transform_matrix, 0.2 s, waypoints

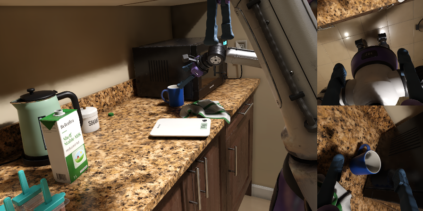R 638 -509 158, 83 -19 -52, 14 -83 54, 96. L 305 -44 364, 0 0 -100, 0 -100 0, 100. Camera 105 550 409, 52 -80 -30, -85 -51 -9
right matrix: 0.532 0.144 0.834 0.638 0.525 -0.829 -0.191 -0.509 0.664 0.540 -0.517 0.158; gripper: 0.096
left matrix: 1.000 -0.001 0.001 0.305 -0.001 -1.000 0.000 -0.044 0.001 0.000 -1.000 0.364; gripper: 0.100

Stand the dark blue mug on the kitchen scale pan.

right matrix: 0.648 0.117 0.753 0.655 0.313 -0.942 -0.123 -0.516 0.695 0.315 -0.647 0.150; gripper: 0.095
left matrix: 1.000 0.000 0.000 0.305 0.000 -1.000 0.000 -0.044 0.000 0.000 -1.000 0.364
